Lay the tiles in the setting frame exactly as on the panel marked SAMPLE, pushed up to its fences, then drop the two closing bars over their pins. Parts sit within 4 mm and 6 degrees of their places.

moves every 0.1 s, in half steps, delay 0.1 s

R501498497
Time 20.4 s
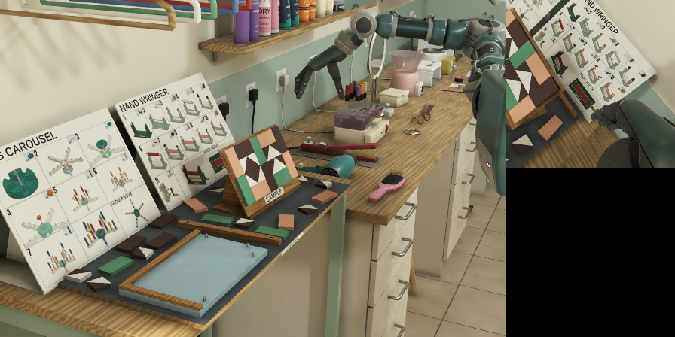C520 R546618733500600500400501508096t515488623i521606624m504606625r487607622l472604602e651578723

B502503500
B508509499
B517518498
B527528497
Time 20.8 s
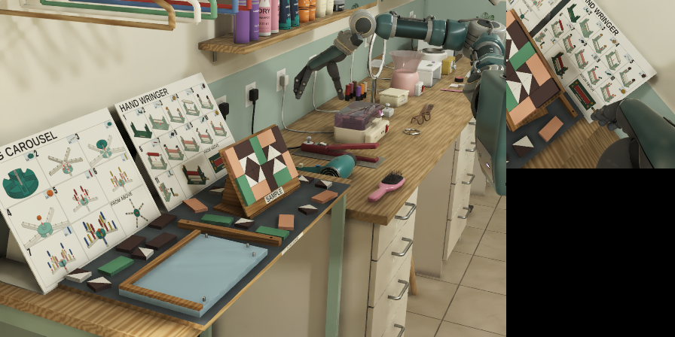C520 R545618732500600499400500508096t515488623i521606624m504606625r487607622l472604602e650578722

B534537497
B540543496
B544547495
B546549494
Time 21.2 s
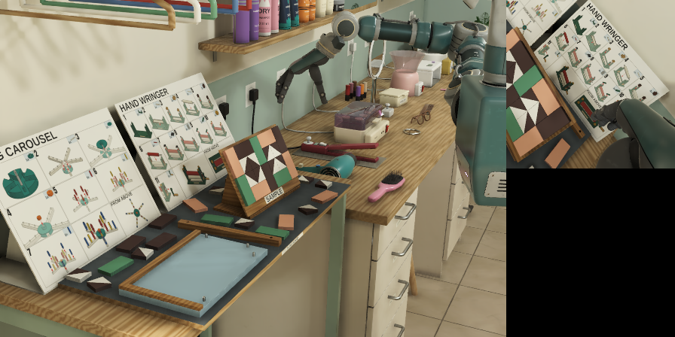C520 R530618718500600500400501509096t515488623i521606624m504606625r487607622l472604602e637578709

B546550495
B545548495
B542545495
B537539496
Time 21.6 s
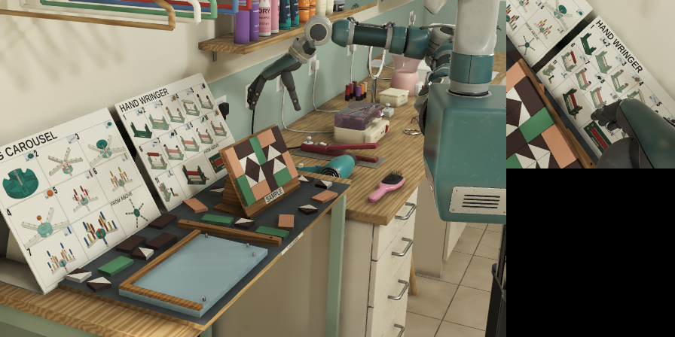C520 R511618701501600500401501511096t515488623i521606624m504606625r487607622l472604602e619578690

B530533497
B522524498
B514515498
hold
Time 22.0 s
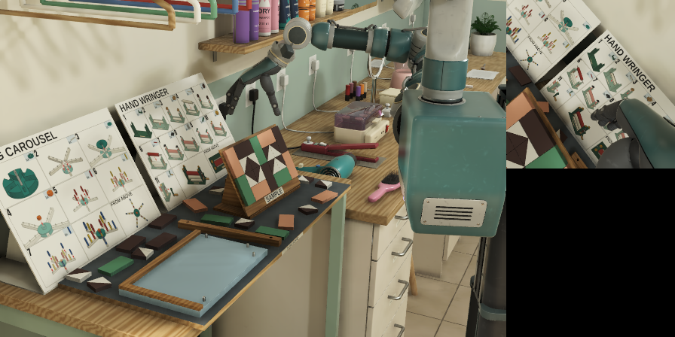C520 R499618691501600500401501512096t515488623i521606624m504606625r487607622l472604602e606577677

hold
hold
hold
hold
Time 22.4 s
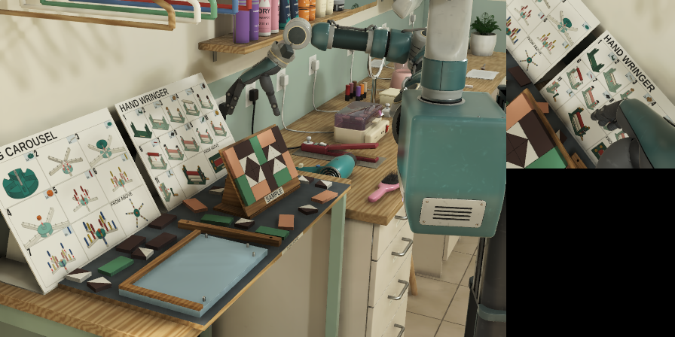C520 R500618691500600499401500512096t515488623i521606624m504606625r487607622l472604602e605577676

hold
hold
hold
hold
R501492497
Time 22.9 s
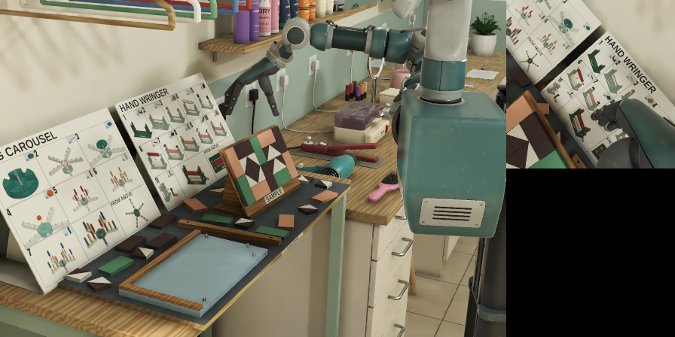C520 R499618690501600500401501512096t515488623i521606624m504606625r487607622l472604602e604578676

R501480497e500482500
R501462496e500464500
R503448497e500454500
R502444495e498458501
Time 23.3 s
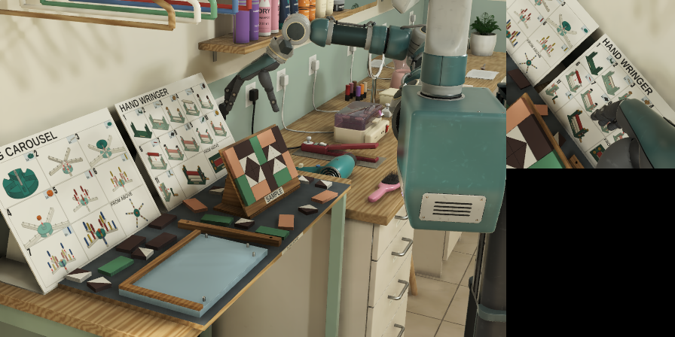C520 R499614691501600500401501512096t515488623i521606624m504606625r487607622l472604602e604574676

R501452497e498460501
R501458497e498460501
R501468497e500458500
R501482497e502470499
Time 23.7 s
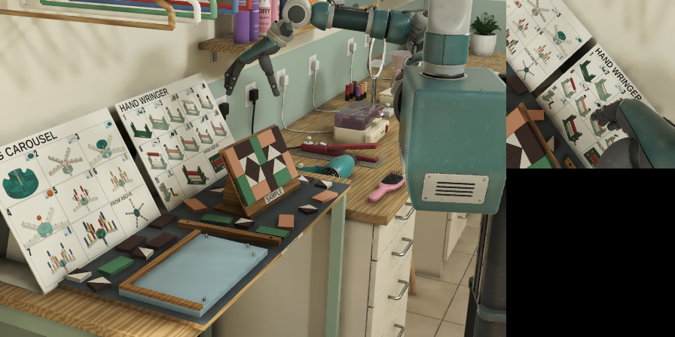C520 R499605690501600500401501512096t515488623i521606624m504606625r487607622l472604602e604566676

hold
hold
hold
hold
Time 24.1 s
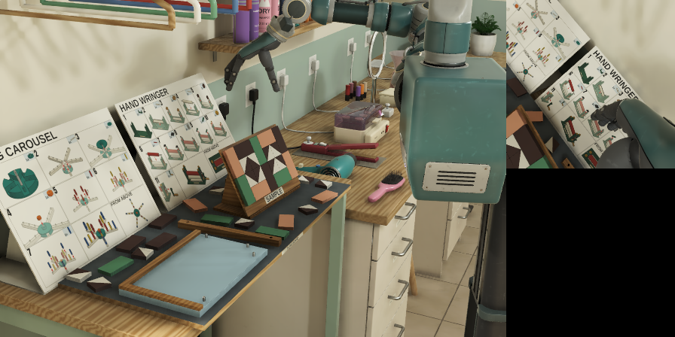C520 R499603690501600500401501512096t515488623i521606624m504606625r487607622l472604602e604562676

hold
Rr500499500
Ri501500500m501500500r500480501l501492504
Ri502500500m502500500r501448487l503463506
Rr502437457l507439486
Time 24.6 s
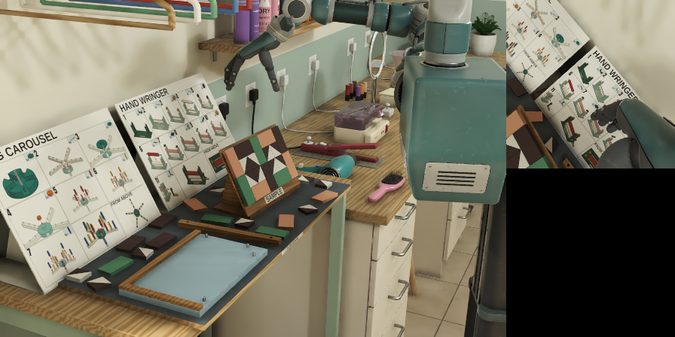C520 R499603690501600500401501512096t515488623i522605624m504606625r487595623l472600605e604562676

Ri502500500r502456447l507445457
Rr502484459l505472452
Rr501498486l501496471
Rr500500498l500501491
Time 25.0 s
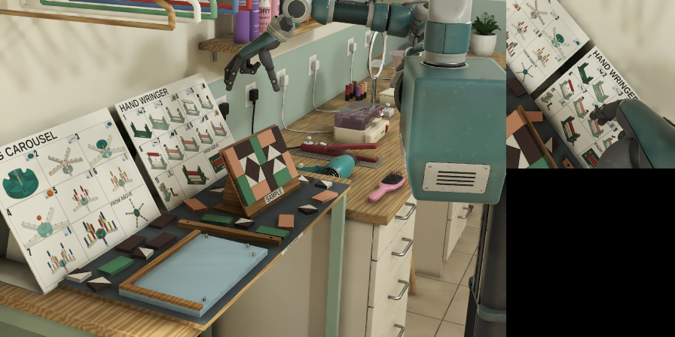C520 R499603690501600500401501512096t515488623i524605624m506606625r490540570l479538565e604562676

Rr500500498l500500498
R505502496r500501496l500500498
R511510494503502497500e508504499
R519522489505506496500e514504497
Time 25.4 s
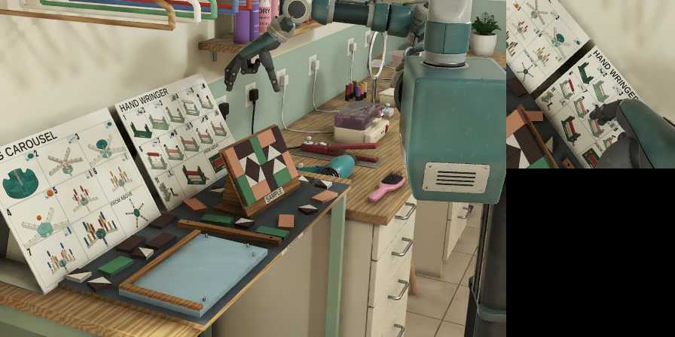C520 R500603690501600500401501512096t515488623i524605624m506606625r490540567l479539560e604562676

R526534484507508495500e521502494
R537546478509510495500e531502491
R545554471509512495500e536506489
R549562461507512495500e542510487
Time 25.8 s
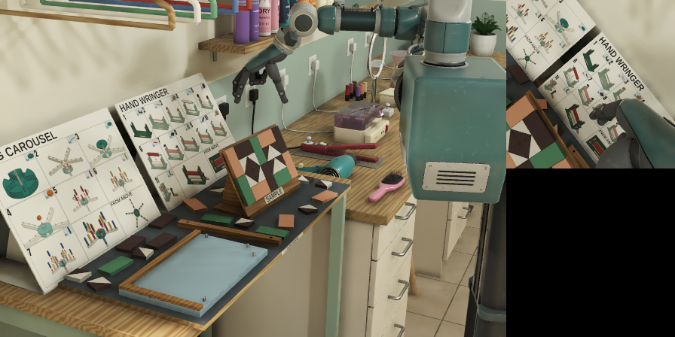C520 R506611688505600505402504518096t515488623i524605624m506606625r490540566l479539559e609562675

R550566452506512498500e546516485
R549564442503510501500e543520484
R544560433497508503500e543522484
R540552428494504507500e543526482
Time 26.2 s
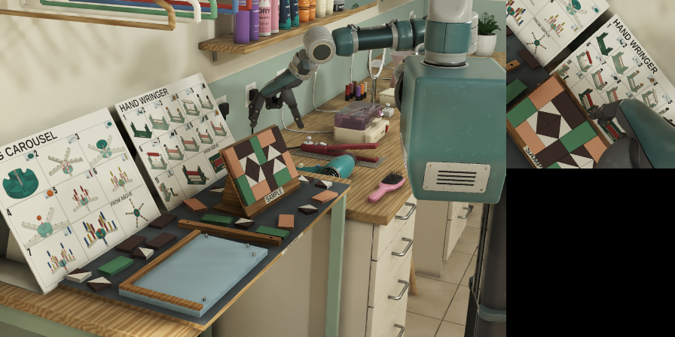C520 R516624678506600508404504526096t515488623i524605624m506606625r490540566l479539559e617565672

R533544426492502507500e539526484
R523534430492502507500e527524488
R517524441494502507500e522520490
R510514458495500504500e514516493
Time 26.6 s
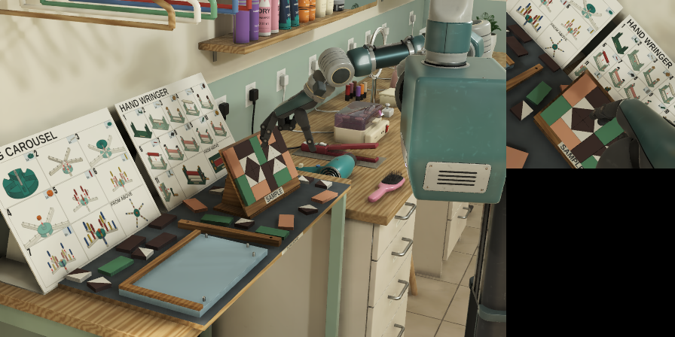C520 R521633664501600502404500528096t515488623i524605624m506606625r490540566l479539559e625570669

R504506477496500501500
R501502491498500501500
hold
hold
hold
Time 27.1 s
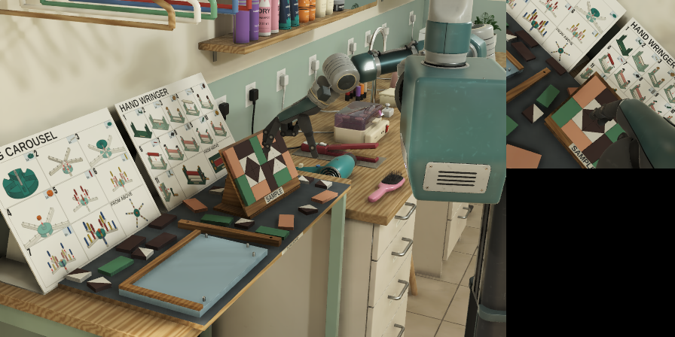C520 R522634660499600500404499528096t515488623i524605624m506606625r490540566l479539559e627572668

hold
hold
R501500496
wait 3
R488498479500504500500t500505501i500492501m500495500
R472498457500510500500t500510501m500490500
R453498436500518500500t500508501i500493501m500495500
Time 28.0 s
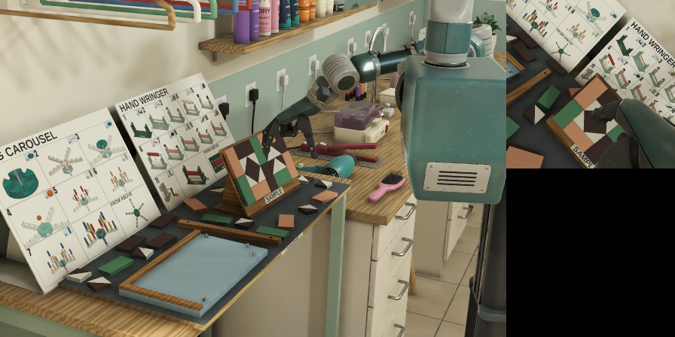C520 R521634657499600500405499530096t515490624i524601625m506604625r490540566l479539559e626572669

R437500427500522500500t500505500m500495500
R424500426500528500500t500504501i500497500
R412500434500532500500t500509501i500495500m500495500r500500498l500500498
R403500455500534500500t500502500i500501500m500499500r499500500l501500500
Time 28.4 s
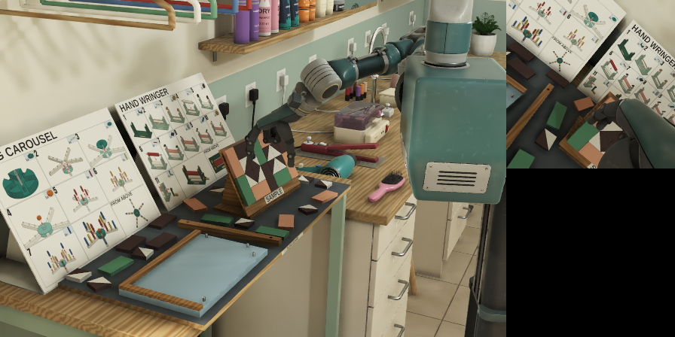C520 R508634643499600500411499546083t515498625i524595626m506597625r490540566l479539559e603576678

R397498476500536500500t500498500i500502500r500500501l500500501
R397498504500536500500t500495499r500500501
R401498526502534499500e400500488
R409500548502532499500
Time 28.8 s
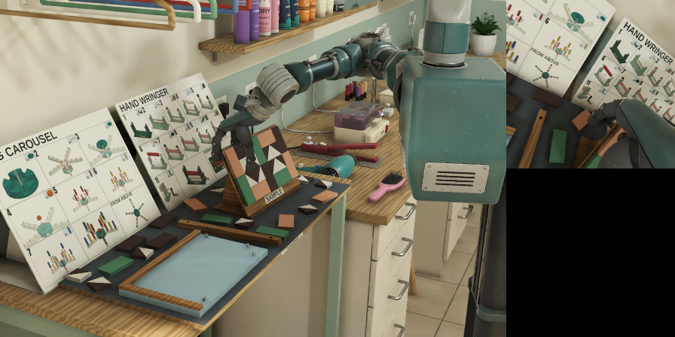C520 R486634641499600500425499567083t515498625i524596626m506596625r490540566l478539560e570580679

R415502563502530499500
R424518571505526496500
R431534572511522490500
R441554566512518487500
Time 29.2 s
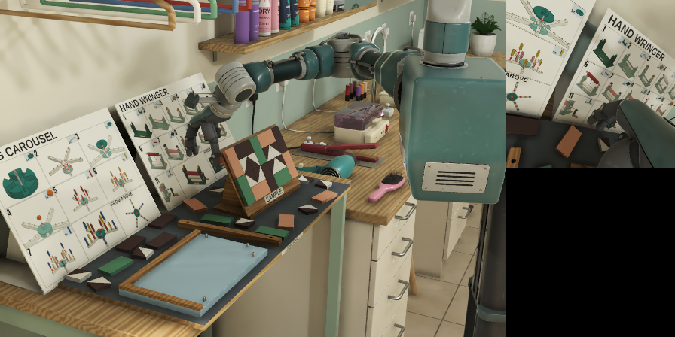C520 R469637654503600502440500580083t515498624i524596626m506596625r490540566l478539560e556580676

R453572558510514488500
R468586546508510493500
R480592533505506496500e468526482
R490582519504504499500e475526484
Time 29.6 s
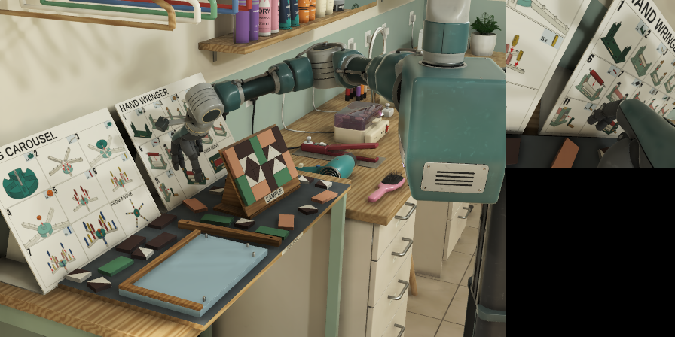C520 R460652665511599508448499586083t515498624i524596626m506596625r490540566l478539560e545585671

R496562508502502499500
R500536500
hold
hold
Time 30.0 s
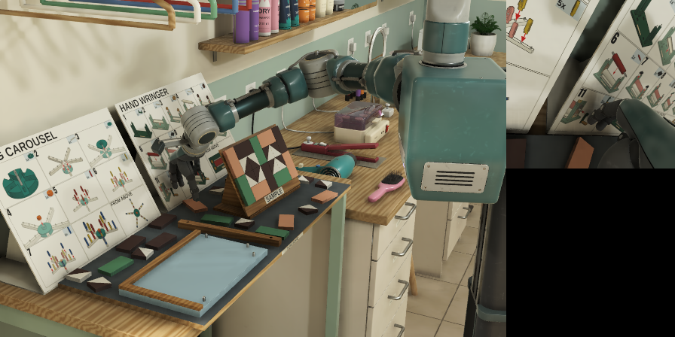C520 R459664667513599508450499586083t515498624i524596626m506596625r490540566l478539560e541589668

hold
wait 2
R504496499
hold
hold
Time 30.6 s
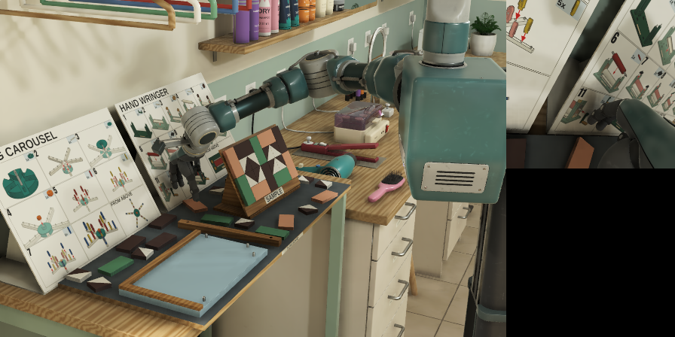C520 R459663667512599508450499586083t515498624i524596626m506596625r490540566l478539560e541589669

hold
R511520502
R522538507500502500500
R526544512
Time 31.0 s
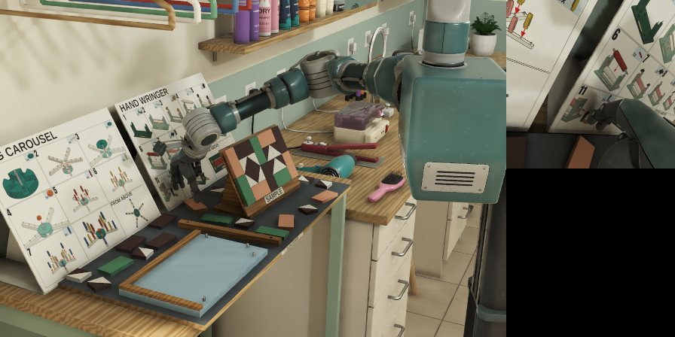C520 R460666668512599508450499586083t515498624i524596626m506596625r490540566l478539560e542589669

R520532508
R511522502
R506516498
hold
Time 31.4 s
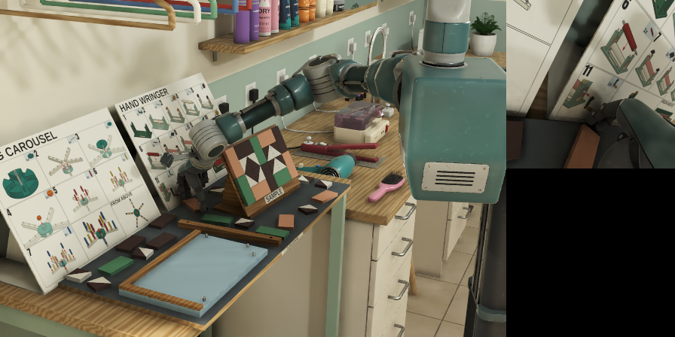C520 R464672670512599508450499587083t515498624i524596626m506596625r490540566l478539560e544592669

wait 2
R502502499
R502504499t500504500i500499499m500497500
Rt500506500i500497499m500495500
R501504497i500496500
Rt500508501i500494500m500495500
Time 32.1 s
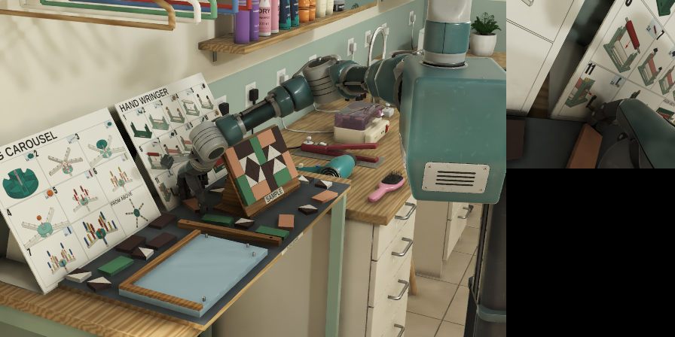C520 R463673670512599508450499587081t515498624i523594625m506594625r490540566l478539560e543593669

Ri500493501m501495500
Rt501508501
R504504499m500495500
Rm500495500
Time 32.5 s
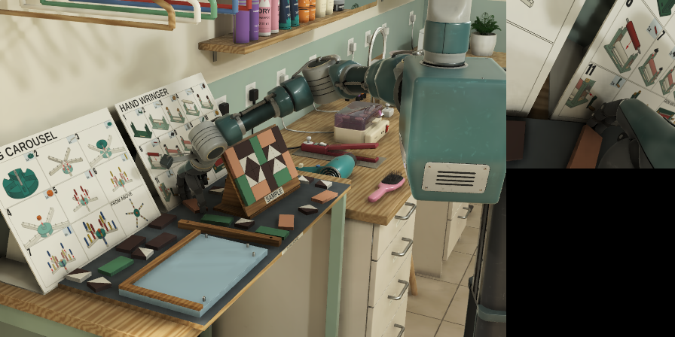C520 R463673670512599508450499587075t514500624i523591625m507589625r490540566l478539560e543593669

Rm500495500
Rm500500499
Rt501501500m500501500
hold
Rt501504501i500499500m500498500
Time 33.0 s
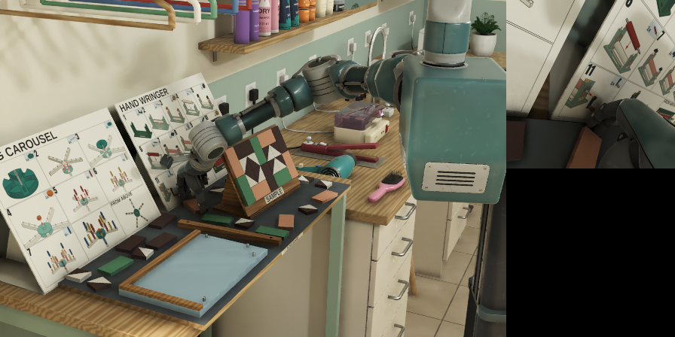C520 R463673670512599508450499587074t514499624i523590626m506587625r490540566l478539560e543593669

Rt501510501i500497500m500495500r500500498l501500498
Rt502515501i500495500m500493499r500500497l501500497
Rt502516500i500494500
R504504499i500493500r500500497l501500497
R504498499i500492500m500494499r500500497
